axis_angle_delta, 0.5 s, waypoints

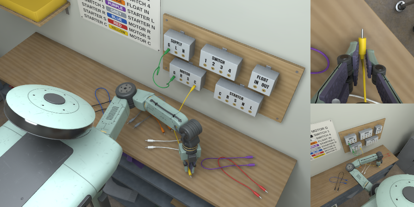R 502 -273 46, -8 -9 -99, -71 71 0, 11. Base. Camera -202 -593 1410, 52 37 -77, 56 -83 -1

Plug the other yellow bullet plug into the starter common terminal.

position: 2.1 0.4 7.2; rotation: 0.09 -0.03 1.00 32.7; gripper: 0.0
base: 0.0 0.0 0.0
